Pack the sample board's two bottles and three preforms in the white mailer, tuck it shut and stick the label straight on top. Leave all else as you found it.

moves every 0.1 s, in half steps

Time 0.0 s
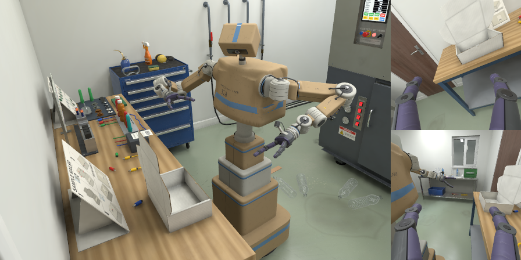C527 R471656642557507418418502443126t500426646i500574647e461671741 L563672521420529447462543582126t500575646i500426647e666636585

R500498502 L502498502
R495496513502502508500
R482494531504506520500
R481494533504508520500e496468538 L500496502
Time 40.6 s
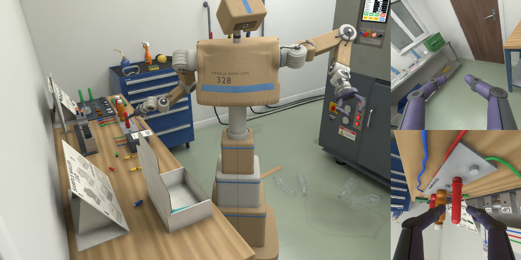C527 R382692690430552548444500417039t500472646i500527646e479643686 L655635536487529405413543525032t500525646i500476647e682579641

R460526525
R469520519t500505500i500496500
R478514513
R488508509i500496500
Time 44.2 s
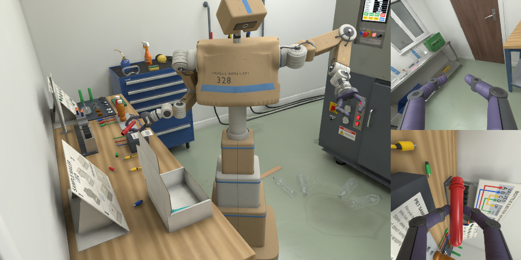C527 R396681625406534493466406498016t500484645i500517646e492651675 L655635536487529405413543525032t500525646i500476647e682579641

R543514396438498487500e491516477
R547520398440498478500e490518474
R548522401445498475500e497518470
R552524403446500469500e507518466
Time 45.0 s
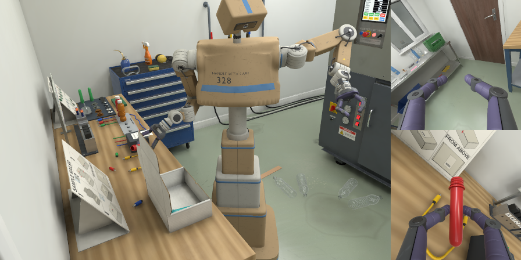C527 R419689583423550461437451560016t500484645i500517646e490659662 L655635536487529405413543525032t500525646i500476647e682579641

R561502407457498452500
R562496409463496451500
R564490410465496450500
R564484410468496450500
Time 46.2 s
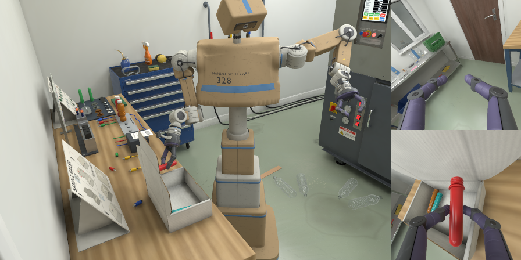C527 R458682523476568431443548567016t500484645i500517646e487664619 L655635535487529405413543525032t500525646i500476647e682579641

R547506398505514485500e479472396
R545512398508518490500e481462394
R539512407509518494500e489454402
R531510426508516498500e498454416
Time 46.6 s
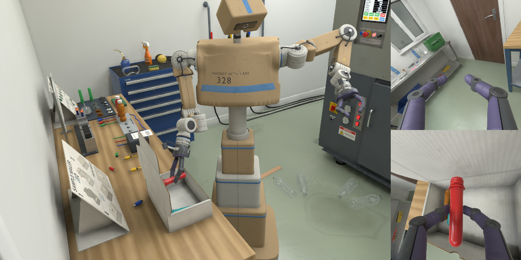C527 R467685501474574438456548576016t500484645i500517646e484657597 L655635535487529405413543525032t500525646i500476647e682579641

R523506448506514499500e505462439
R512502473
hold
hold
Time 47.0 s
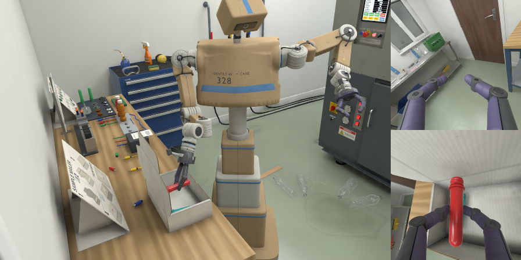C527 R470686494470576442461546580016t500484645i500517646e485652589 L655635535487529405413543525032t500525646i500476647e682579641

hold
hold
hold
R499498504
R499498506
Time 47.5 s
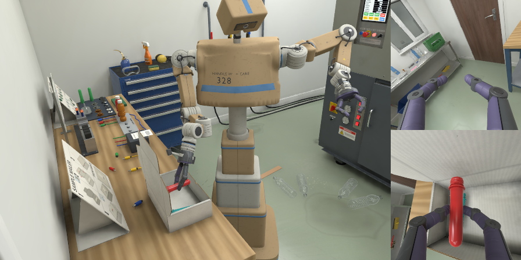C527 R470686494470575442461546580016t500484645i500517646e485652589 L655635535487529405413543525032t500525646i500476647e682579641

hold
hold
hold
R490516500500500502500
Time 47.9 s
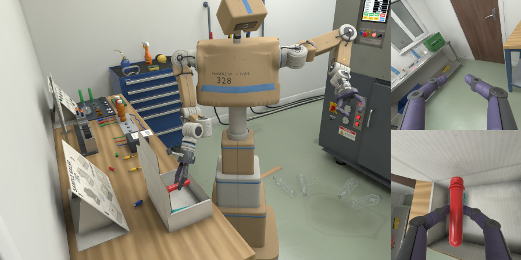C527 R470686495470575441460546579016t500484645i500517646e485652590 L655635535487529405413543525032t500525646i500476647e682579641

R481538498
R479556496e496506511
R481562496500500500500e488508509
R485562499e489506506
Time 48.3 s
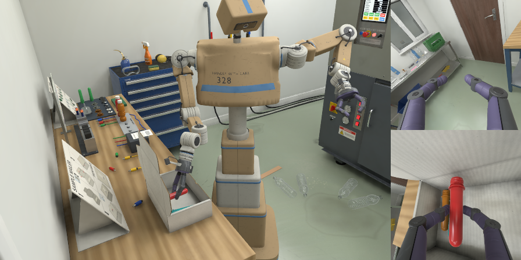C527 R467698493469576442460545580016t500484645i500517646e484653591 L655635535487529405413543526032t500525646i500476647e682579641

R492558500e497504503
R498544498
R503532495
R504516491
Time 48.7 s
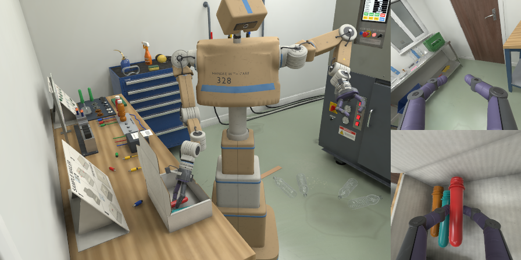C527 R466707492469576442460545580016t500484645i500517646e484653591 L655635535487529405413543525032t500525646i500476647e682579641

R508506488t500506498i500492497
R505500493t500502499i500497499
R502500498t500499500i500501500
Rt500496500i500503500
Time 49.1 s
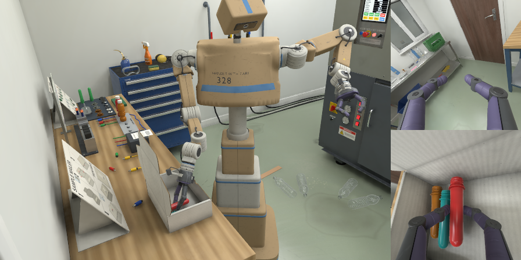C527 R468708490469575442460545580019t500483645i500519646e485652589 L655635535487529405413543525032t500525646i500476647e682579641

Rt500495500i500505500
hold
Rt500497500
Rt500497500i500501500
Rt500498501
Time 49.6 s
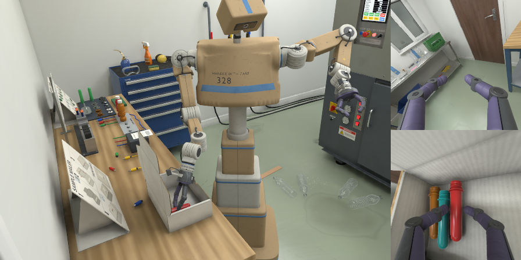C527 R468708490470576442460545580029t500478645i500523646e485652589 L655635535487529405413543526032t500525646i500476647e682579641

Rt500498501i500501501
hold
hold
R502484508
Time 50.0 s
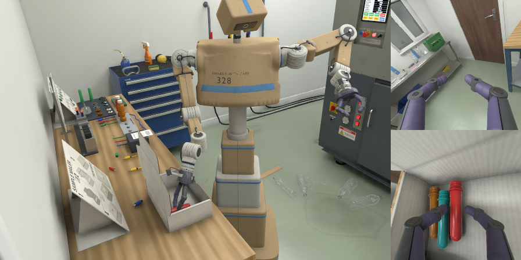C527 R468708490470576442460545580031t500476646i500524647e485652589 L655635535487529405413543525032t500525646i500476647e682579641

R503466514t500499500
R505442523
R501426533500498502500
R489422545503490505500e466518524
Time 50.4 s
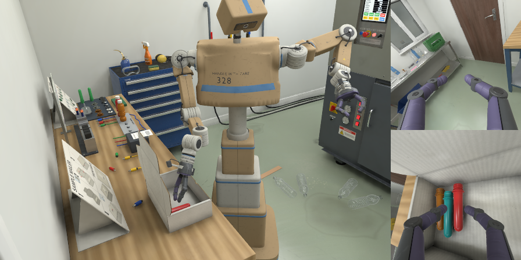C527 R468698494470575442460545579032t500475646i500524647e484654593 L655635535487529405413543526032t500525646i500476647e682579641

R470430560506484509500t500495500i500506500e439522528
R448446573509476512500t500486500i500514500e414522539
R433458586514470515500
R428468590517468521500
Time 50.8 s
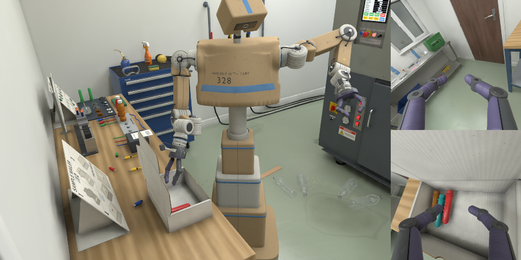C527 R460686508473576441444537574053t500464646i500534647e468659601 L654635535487529405413543526032t500525646i500476647e682579641

R424472594520470524500
R427480596522474526500
R427488596526478525500
R425494596528482527500e387450554
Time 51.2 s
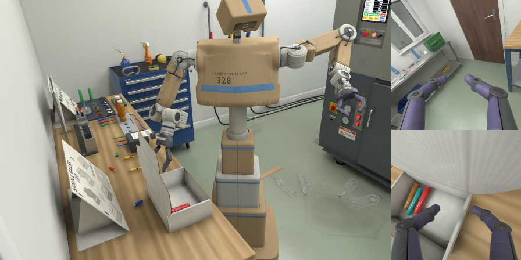C527 R445682528470579447425515565060t500461646i500537647e441654611 L654635535487529405413543526032t500525646i500476647e682579641

R425498596529486530500e404446556
R423502595530486532500e415442553
R421504595532488534500
R422506591534488533500
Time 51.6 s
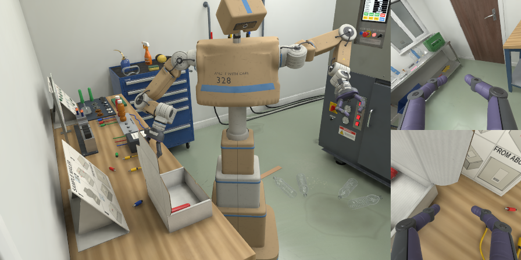C527 R430683547457580460419485557060t500461646i500538647e422642622 L654635536487529405413543525032t500525646i500476647e682579641

R422506591534488535500
R424506592534490533500
R424504592534490533500
R426502592536490533500
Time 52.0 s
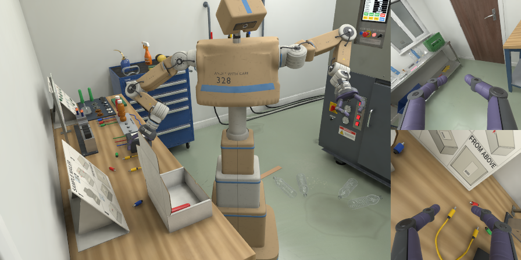C527 R415684564442577473422457545060t500461646i500538647e412628631 L654635535487529405413543526032t500525646i500476647e682579641

R426500594536490533500
R431498595537490531500
R435496596537490529500
R436492600539490526500
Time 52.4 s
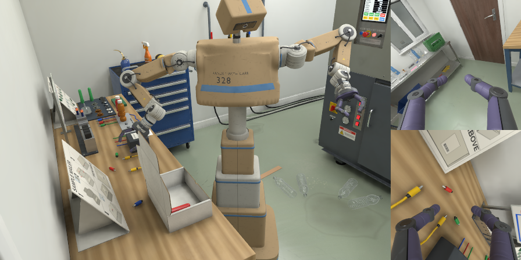C527 R398684586425565487434428521060t500461646i500538647e406614637 L654635536487529405413543525032t500525646i500476647e682579641

R440490601538488524500
R445490604539486520500
R450490609541486518500
R458490609539488512500
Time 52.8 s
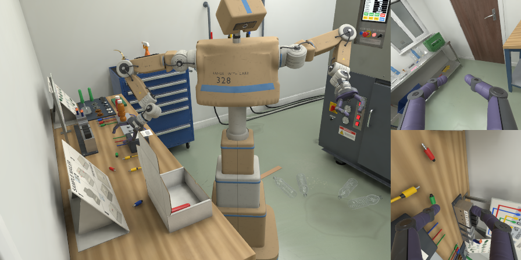C527 R386682607417555496445416493060t500461646i500538647e404600640 L654635536487529405413543525032t500525646i500476647e682579641

R463492612541488507500
R470496615542488503500
R475498620543490499500
R481500621540492495500
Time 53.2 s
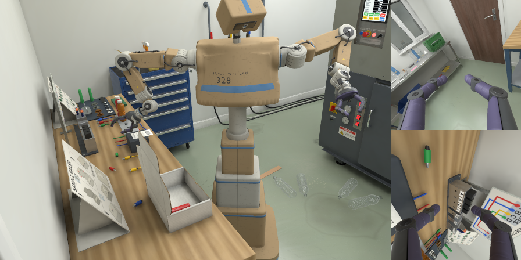C527 R378681631415552504450421465060t500461646i500538647e404589639 L654635536487529405413543525032t500525646i500476647e682579641

R485502620541494491500
R488502621541494489500e499484488
R492500623540496487500e499494476 Le502500500
R493498626540498487500e497500476
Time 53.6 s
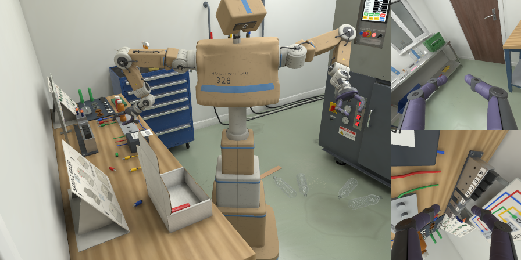C527 R375682655418555515448438442060t500461646i500538647e404586636 L654635536487529405413543525032t500525646i500476647e682579641

R494496622540500485500
R494494622538500486500
R494492624540500485500
R496492620537502484500
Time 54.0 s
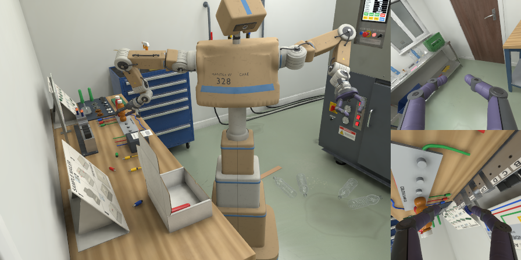C527 R373681680423557530443462427060t500461646i500538647e404588636 L654635536487529405414543526032t500525646i500476647e681579641

R497492617537504484500
R497490615537504484500
R497490607535506484500
R499490590530506487500
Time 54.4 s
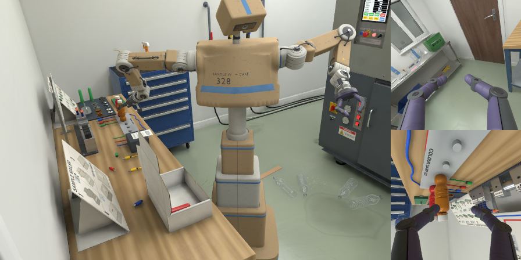C527 R372680705431555546439489422060t500461646i500538647e404592639 L654635536487529405414543525032t500525646i500476647e681579641

R500492566523504491500
R501494534513502495500
R501496512
hold
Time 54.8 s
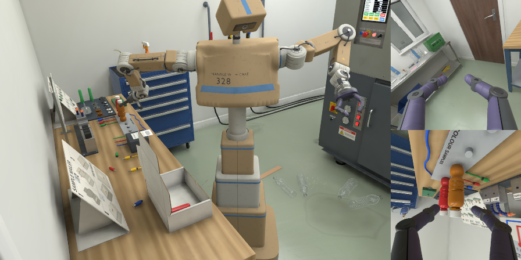C527 R372679714434553553437500422060t500461646i500538647e404594642 L654635536487529405414543525032t500525646i500476647e681579641

hold
hold
hold
R501498496
R501498494
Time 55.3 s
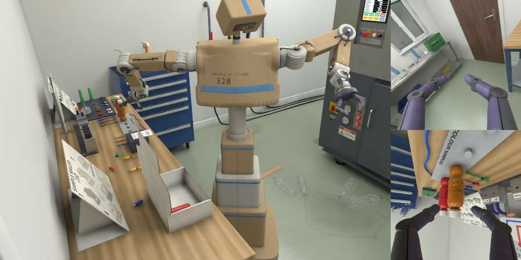C527 R372679713434553553437500422060t500461646i500538647e404594642 L654635536487529405413543525032t500525646i500476647e681579641

R501498496
hold
hold
R492506508
R482516518
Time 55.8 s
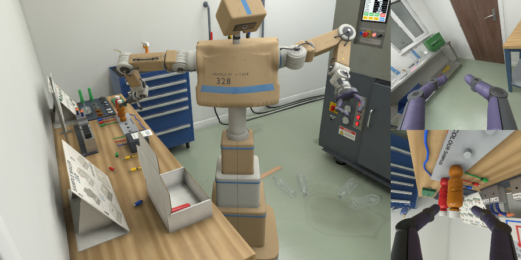C527 R372680714434553553437500422060t500461646i500538647e404595642 L654635536487529405413543525032t500525646i500476647e681579641

R471524527
R466528532
R469524527
R474520522t500505500i500495500
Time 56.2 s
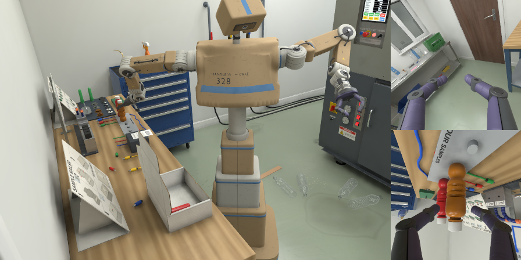C527 R365685720434553553437500422060t500461646i500538647e405601647 L654635536487529405414543525032t500525646i500476647e681579641

R481514516
R486510511t500505500i500495500
R493502506t500505500i500495500
Rt500505500i500495500
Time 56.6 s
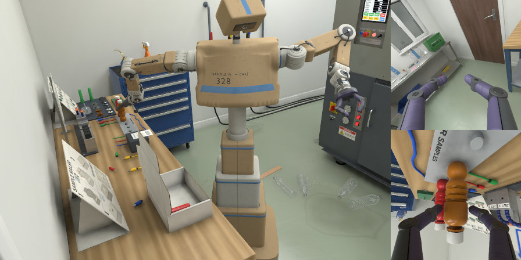C527 R362688722434553553437500422049t500467646i500532647e406604649 L654635536487529405414543525032t500525646i500476647e681579641

Rt500505500i500494500
Rt500505500i500494500
Rt500502499i500496499
Rt500505498i500491497
Rt500509498i500486496
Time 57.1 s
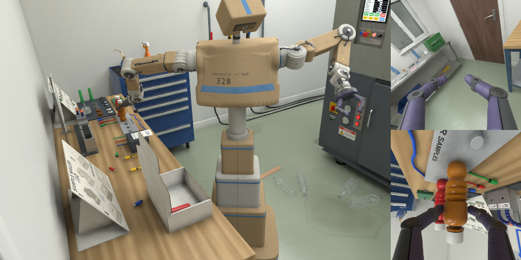C527 R362688722434553553437500422042t500470646i500529647e406604649 L654635536487529405413543525032t500525646i500476647e681579641

hold
Rt500510498
Ri500487497e501504496
hold
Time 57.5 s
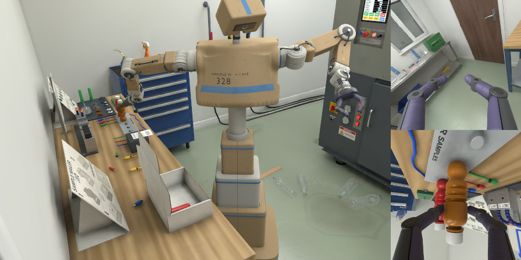C527 R362688723434553553437500422040t500471646i500528646e406604649 L654635536487529405414543525032t500525646i500476647e681579641

Re501506494
hold
Re500506490
R502494500
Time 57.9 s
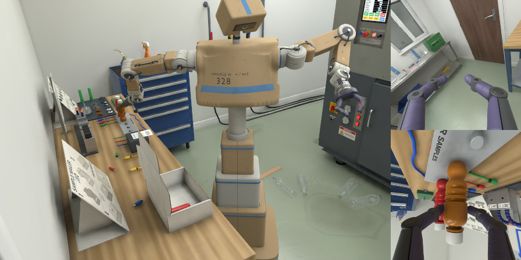C527 R362688723434553553437500422040t500471646i500528646e406605648 L654635536487529405413543525032t500525646i500476647e681579641

R501484496
R501468494502498500500
R501464475502494500500
R499466451504490499500
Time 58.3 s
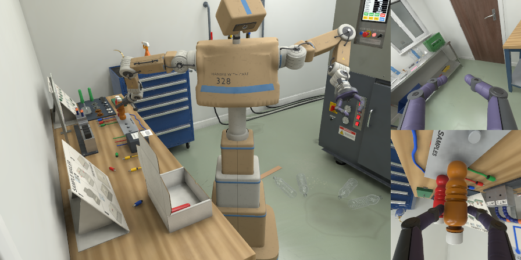C527 R362684721434553553438500422040t500471646i500528646e405600647 L654635536487529405414543525032t500525646i500476647e681579641

R499476422504484501500
R499486402506478501500
R498494388508474500500
R497496382508474500500
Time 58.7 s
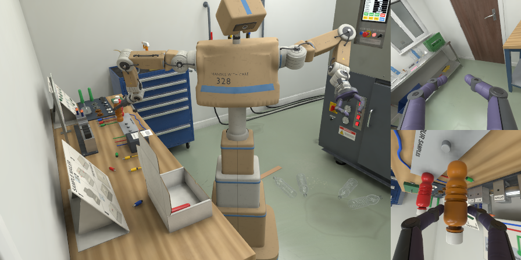C527 R362680704427551546448504415040t500471646i500528646e404590645 L654635536487529405413543525032t500525646i500476647e681579641

R497498382508474500500e503474503
R501496381508472500500
R505496382509470502500
R507496382509470502500
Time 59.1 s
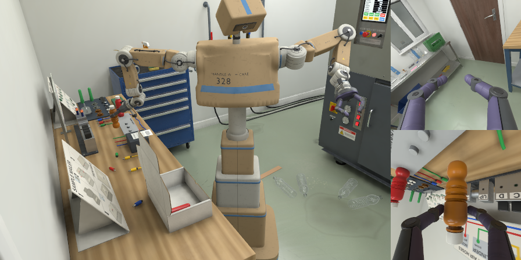C527 R361680677419548533468510406040t500471646i500528646e405585645 L654635536487529405413543525032t500525646i500476647e681579641

R511498381509470502500
R513496381511468502500
R515496384511468502500
R518496386511468502500e500532508 Le502500500
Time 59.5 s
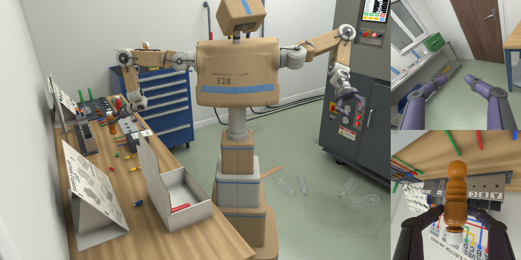C527 R364679652413546518489517402040t500471646i500528646e405588645 L654635536487529405413543525032t500525646i500476647e681579641

R520494395511470502500e501532514 Le502500500
R523496399511470502500e498528511
R529494397513468503500e500524500
R534494392513466505500
